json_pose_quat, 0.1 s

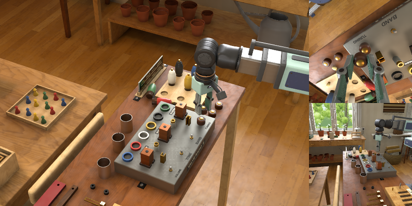R 571 126 112, 0 -1 -100, 50 87 -1, 28. Base. Camera 132 1300 1204, 36 -67 -65, -89 -46 -1
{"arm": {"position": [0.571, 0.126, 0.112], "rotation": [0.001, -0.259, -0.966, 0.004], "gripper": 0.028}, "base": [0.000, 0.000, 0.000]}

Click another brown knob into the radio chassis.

{"arm": {"position": [0.569, 0.191, 0.110], "rotation": [0.003, -0.258, -0.966, 0.001], "gripper": 0.001}}
